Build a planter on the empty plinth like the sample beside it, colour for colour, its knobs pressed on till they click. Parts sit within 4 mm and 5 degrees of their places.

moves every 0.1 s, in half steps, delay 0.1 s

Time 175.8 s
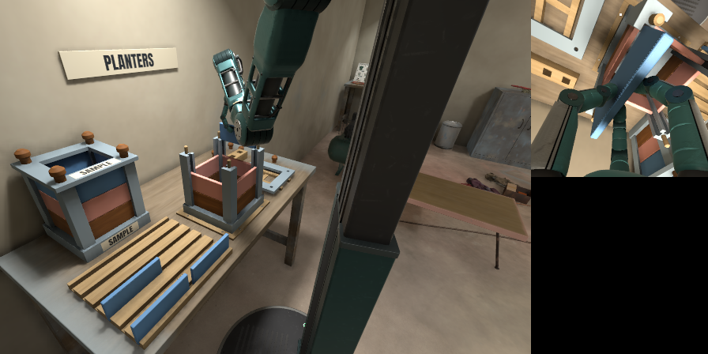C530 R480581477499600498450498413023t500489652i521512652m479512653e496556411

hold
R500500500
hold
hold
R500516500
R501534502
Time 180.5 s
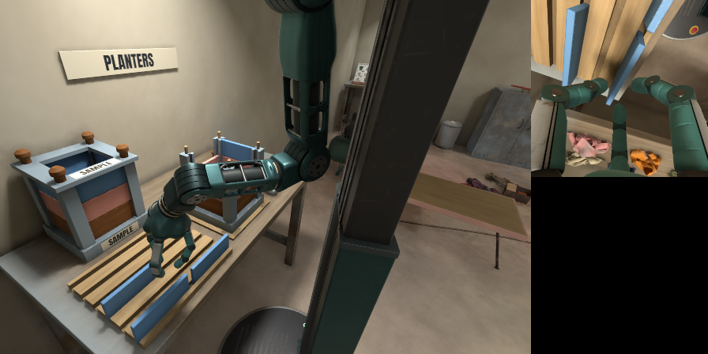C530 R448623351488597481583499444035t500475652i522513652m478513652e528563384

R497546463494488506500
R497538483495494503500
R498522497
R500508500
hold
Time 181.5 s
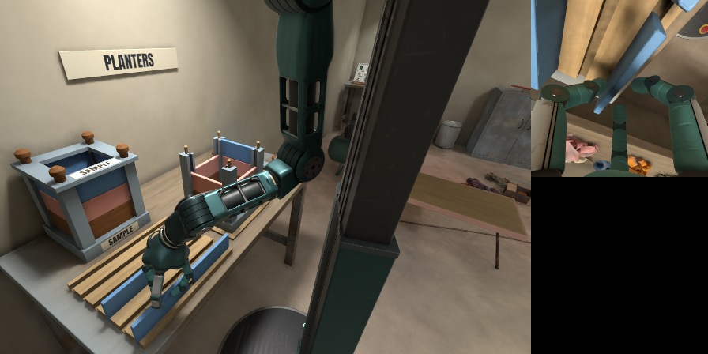C530 R448638344487596476587500451035t500475652i522513652m478513652e525564384

R494522501
R493510504
R495504503
hold
hold
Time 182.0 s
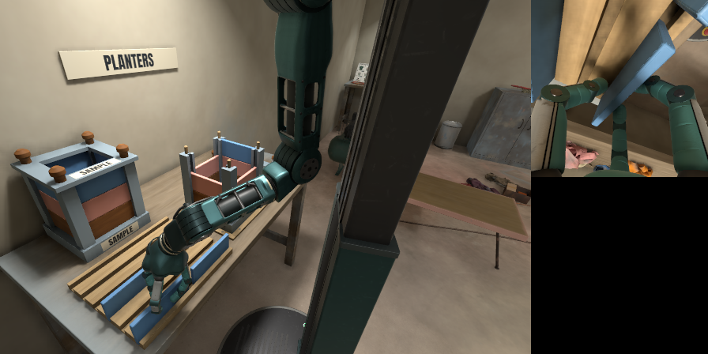C530 R446642345486596475587500451035t500475652i522513652m478513652e523564382

hold
Rt500508500i498499500m502499500
Rt500513501
Rt500513500
Rt500509500
Rt500506499
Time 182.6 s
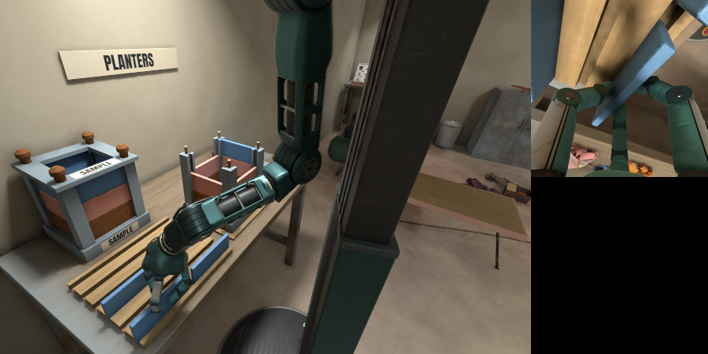C530 R446642345486596476587500451025t500486653i521512653m479512652e523564382

Rt500509498
Rt500511497i498499500m502499501
Rt500513496i497498500
Rt500514494i496498499m503498500
Rt500514491i495497498m504498498
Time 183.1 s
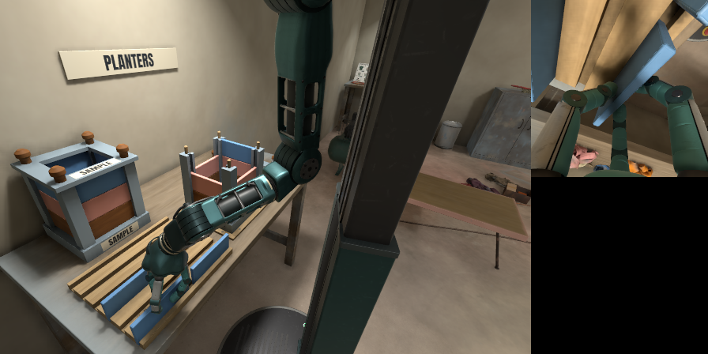C530 R446642345486596475587500451024t500489655i521512653m479512654e523564382

hold
hold
R500480500
R498456501
R486436511503504501500
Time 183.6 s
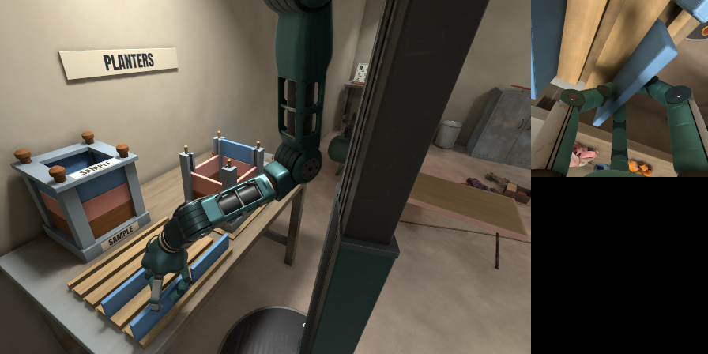C530 R446639345486596476587500451024t500489653i521512653m479512653e523564383

R474424527506510499500
R473418553510524494500
R480422577514538489500
R494428592513548487500
R506434601511552487500
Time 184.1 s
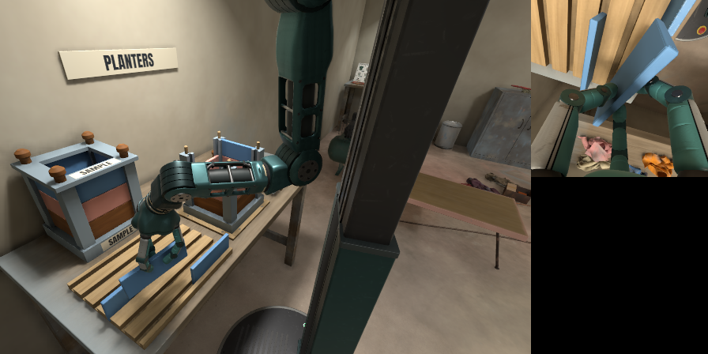C530 R441619359487598487574500433024t500489653i521512653m479512653e523564381

R515438607508556490500
R517440608507558491500
R517440608506558494500
R516440606505560497500
R518440605504560500500
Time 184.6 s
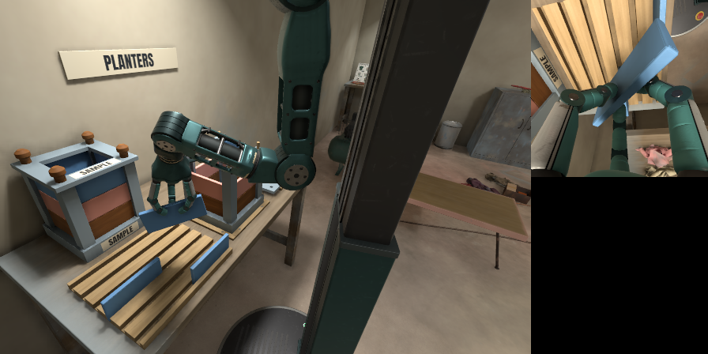C530 R446602388491600497530500405024t500489653i521512653m479512653e519565377

R517438608503558505500
R519440607503558510500
R521440606503558512500
R522442605505554516500
R524448600505550516500
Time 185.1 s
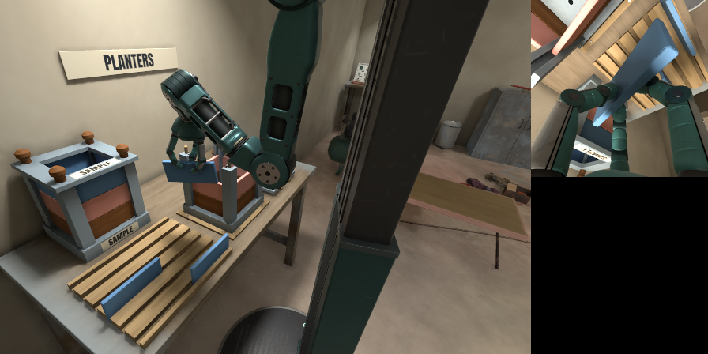C530 R451585417483598505476501403024t500489653i521512653m479512653e509565377

R526462587505540513500
R527478570506528510500
R524490553503516505500
R520496537
R512498521
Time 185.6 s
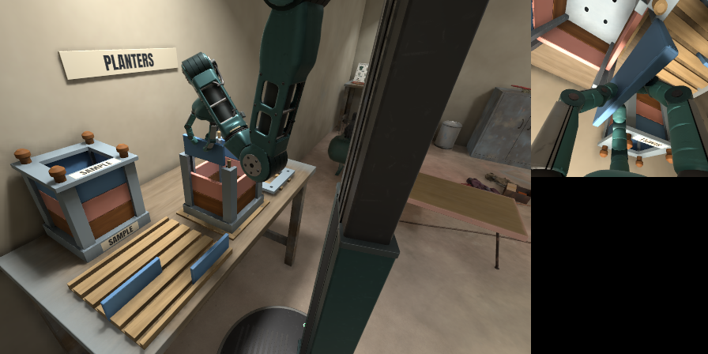C530 R457578437476596513451499413024t500489653i521512653m479512653e503564383

R504500507503500501500
hold
hold
hold
R503500498
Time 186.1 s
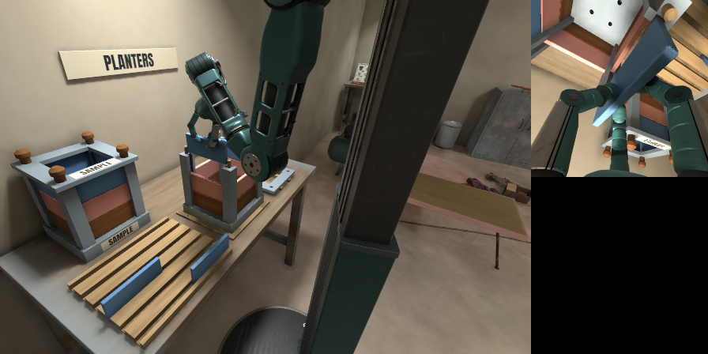C530 R458578438476596514451500413024t500489653i521512653m479512653e504564383

R506500494498500501500
R506504494
R503508498
R502510499
R500512500
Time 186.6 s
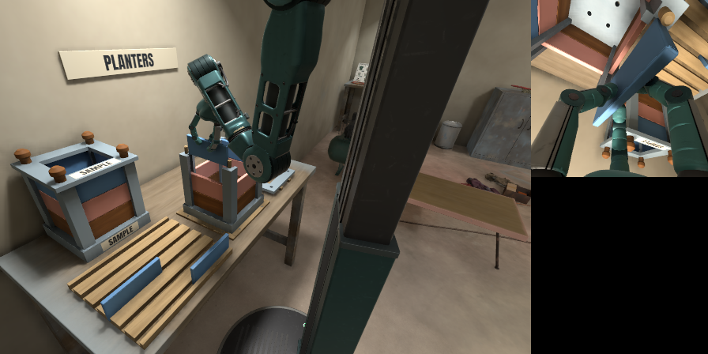C530 R459579437475596513451499413024t500489653i521512653m479512653e505565382

R500512500
R502510499
hold
hold
R502500499
R502484499
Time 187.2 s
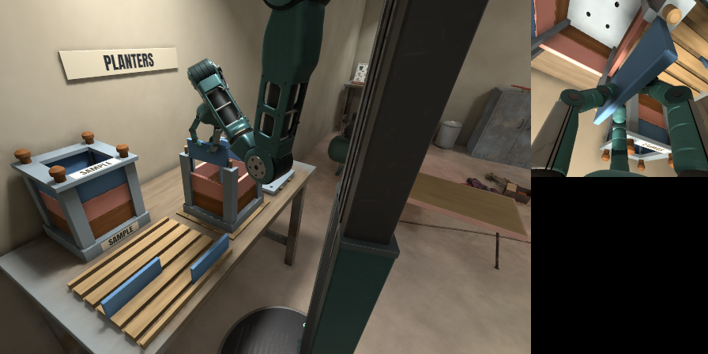C530 R459581438475596513451499413023t500489653i521512653m478512653e506565381

R502472499
R500478500
hold
R500498500
hold
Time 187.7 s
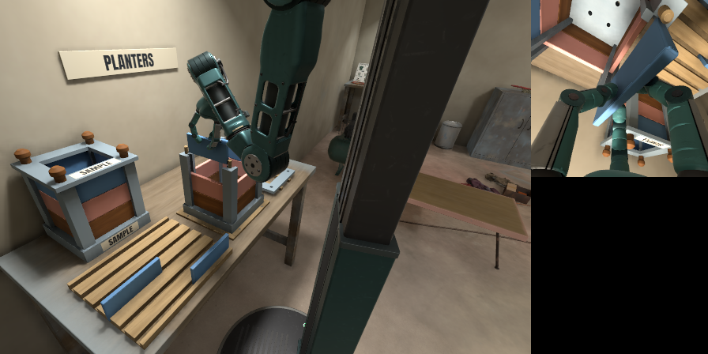C530 R459577437475596513451499413024t500489653i521512653m479512653e504564383

R500500500499500503500
R501502502500500504500
R501504502501502506500
R500508500
R500510500
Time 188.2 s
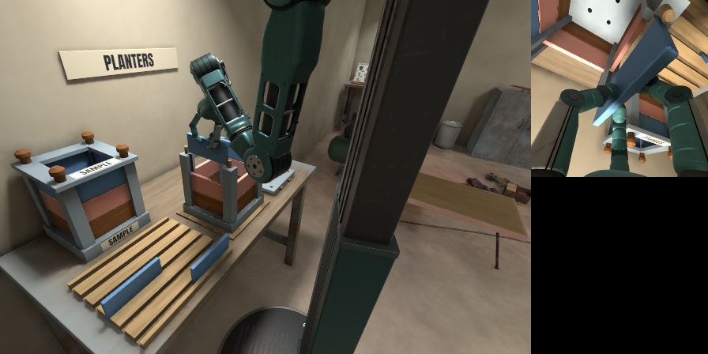C530 R459578438472595513450498413024t500489653i521512653m479512653e505565382

R500512500
R500512500
R500510500
R500508500
hold
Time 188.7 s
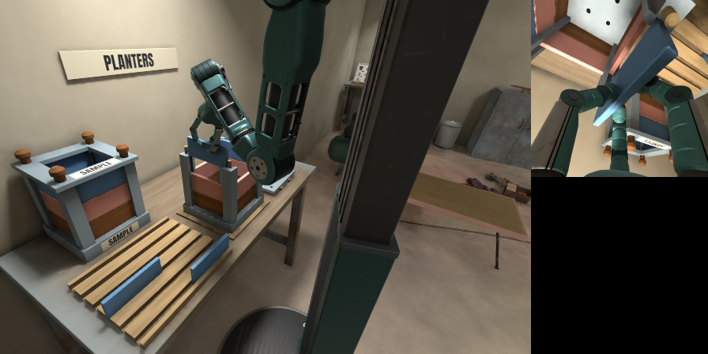C530 R459581438472595513450498413024t500489653i521512653m479512653e507565380

hold
R502516499
R502534499
R502548499
R502552499
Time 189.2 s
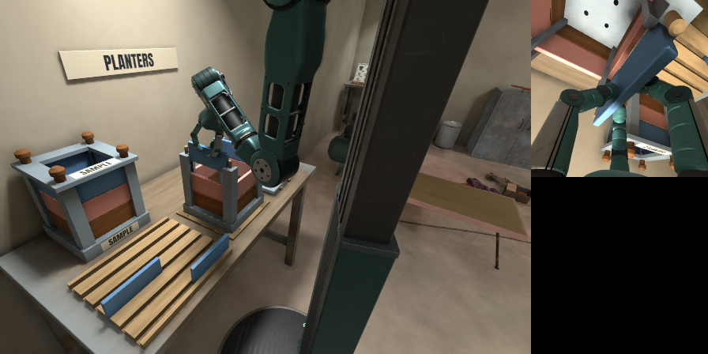C530 R459587438472595513450498413024t500489653i521512653m479512653e510565379

R502546499
R500536500
R500524500
R502516499
hold
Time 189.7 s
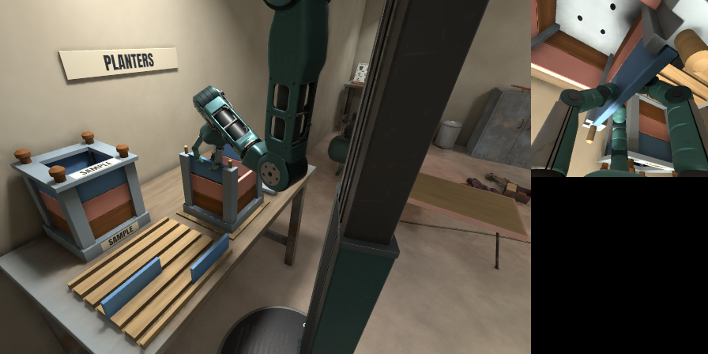C530 R460597438472595513450498413024t500489653i521512653m479512653e514565375

hold
hold
Rt500501500i499500500m501500500
Rt500500499
R498502497t500499500i501501500m499501500
R496498493t500500499i502501500m498501500
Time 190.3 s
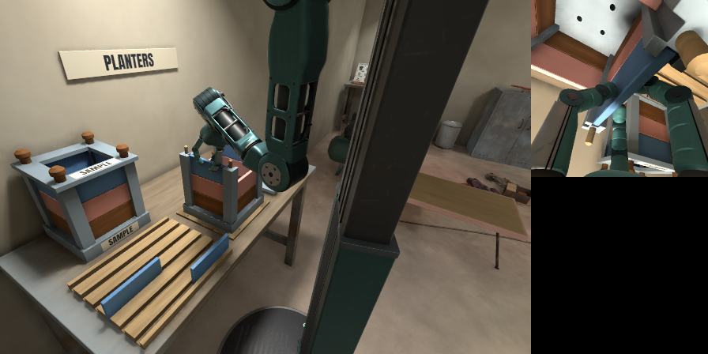C530 R460598438472595513450498413025t500487653i521512653m478513653e514565375

R499480494t500499500i503502500m498501500
R499460494500498500500t500498500i503502500m497502500
R486450476500494496500t500489499i505503499m495503499
R473454451497490488500t500487499i503502500m497502500
R462486423495484484500t500491499i500500499m500500499
